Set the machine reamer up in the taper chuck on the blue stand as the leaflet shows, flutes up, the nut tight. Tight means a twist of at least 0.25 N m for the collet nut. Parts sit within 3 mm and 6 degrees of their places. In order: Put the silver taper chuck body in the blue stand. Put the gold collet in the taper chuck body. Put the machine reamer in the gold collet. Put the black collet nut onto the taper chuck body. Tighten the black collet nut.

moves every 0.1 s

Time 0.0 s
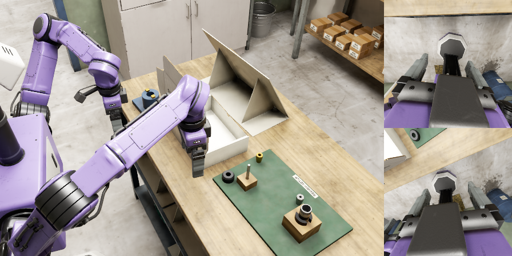C544 R499685415500600500528500404094e442643354 L439702468500600500528500404094e382653529

hold
R500498500 L500498500
R500493500e500493500 L500493500e500493500
R500486500e500486500 L500486500e500486500
R500479500e500478500 L500479500e500478500
R499473500e500475501 L499473500e500475500
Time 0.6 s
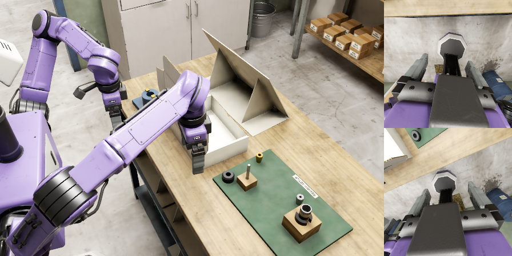C544 R499681415500600500528500404094e442639355 L439698468500600500528500404094e382649529

R499468500e499473502 L499468500e499473499
R500470500e499474501 L500470500e499473499
R500473500e500474501 L500473500e500474499
R500475500e500475500 L500475500e500474500
R500475500e500474500 L500475500e500475500
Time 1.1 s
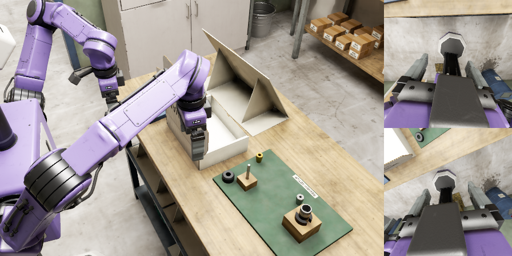C544 R499668415500600500528500404094e442628355 L439685468500600500527500404094e382637529

R500474500e500475500 L500475500e500475500
R500475500e500475500 L500475500e500475500
R500475500e500475500 L500475500e500475500
R500475500e500475500 L500475500e500475500
R500475500e500475500 L500475499e500475500
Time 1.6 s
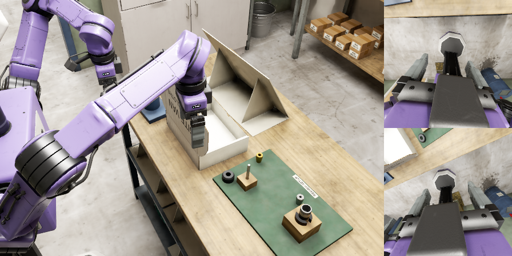C544 R499657415500600500528500404094e442616355 L439673468500600500528500404094e382626529

R500476500e500475499 L500476499e500475500
R500476500e500475499 L500476500e500475500
R500479500e501475498 L500479500e501476501
R500484500e501479497 L500484500e501480502
hold
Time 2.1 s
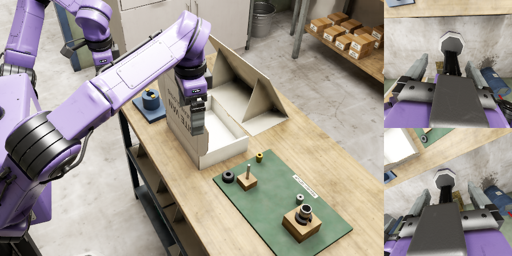C544 R499647415500600501528500404094e442605355 L439664468500600500528500404094e382615529

hold
hold
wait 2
L499499500
hold
B500500505
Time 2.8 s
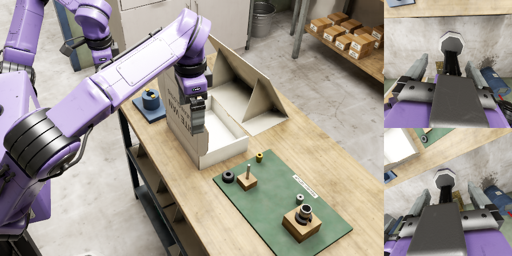C544 R499646415500600500528500404094e442604354 L439663468500600500528500404094e382614529

B500500515
B500500527
B500500538
L499500502 B500500547
R499499502 B500500556
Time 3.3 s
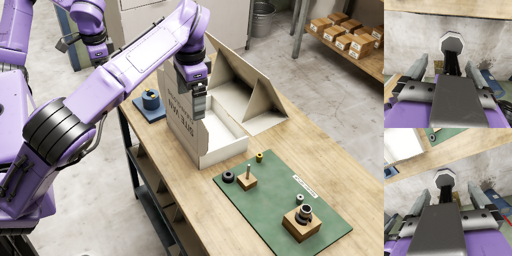C544 R499646428500600501538500407094e448604363 L433663475500600500538500407094e370614530

L499500501 B500500564
R499500501 B500500570
R499500501 B500500575
B500500579
B500500582
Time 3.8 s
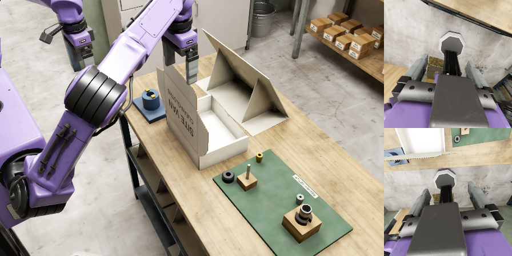C544 R490646462500600501560500420094e458604386 L415663490500600500560500420094e340615527

B500500582
L499499500 B500500582
B500500579
B500500576
B500500570
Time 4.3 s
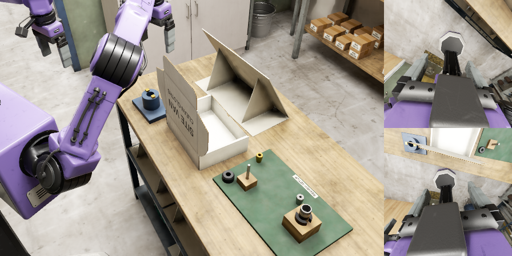C544 R471646496500600500581500441094e463604413 L390663501500600500581500441094e308615514

B500500563
B500500555
L501500499 B500500547
B500500537
R501500499 B500500526
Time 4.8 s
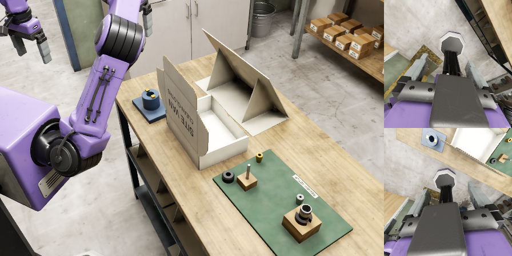C544 R453646515500600500591500458094e461604432 L373663504500600500591500458094e290615501

B500500515
R502500498 L502500499 B503500505
B513500500
B529500499
B543500499
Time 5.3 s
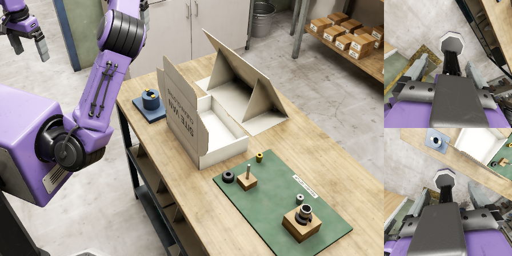C544 R452645519500600501592500460094e463604439 L373662507500600501592500460094e290615504

B551500499
B550500499
B542500500
B528500500
B512500498
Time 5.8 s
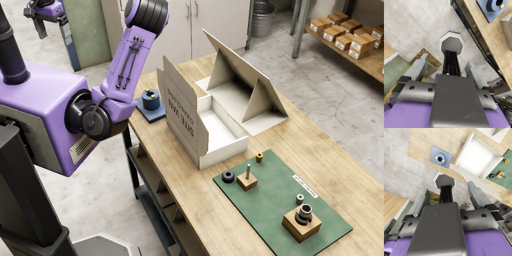C544 R463647544499600500592500460094e472604460 L384664532500600499592500460094e299615525

B501500488
B498500471
R501499498 L501499498 B499500453
R505502502 B500500441
B500500434
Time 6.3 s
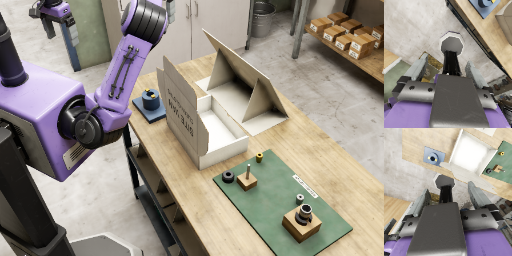C544 R471646533500600501587500452094e474604448 L391663528500600500587500451094e310614534

R503501500 B500500433
R499498497 L499499498 B500500438
B500500448
B500500463
B500500481
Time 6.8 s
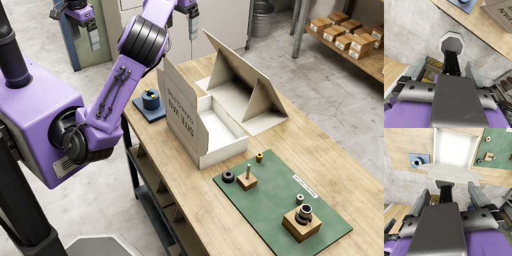C544 R491646509500600501574501433094e474604428 L412663523500600500574500433094e331614546

R499501504
L498501502
hold
hold
hold
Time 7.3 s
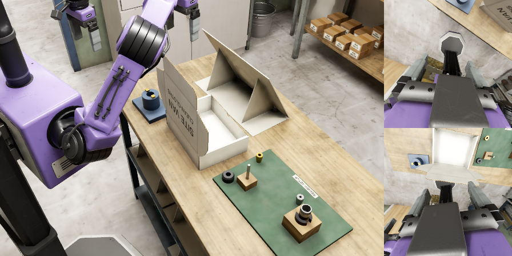C544 R491646509500600500574500432094e473604428 L412663523500600500573500432094e332615547

hold
hold
hold
hold
hold
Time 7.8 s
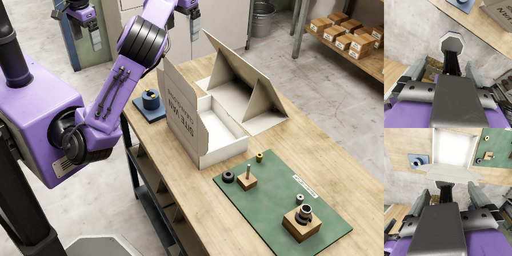C544 R491646509500600500574500432094e473604428 L412663523500600500573500432094e332615547

hold
R505503493500499500462
R512507486500497500500
R522513472500494500500
R531518461500491500500
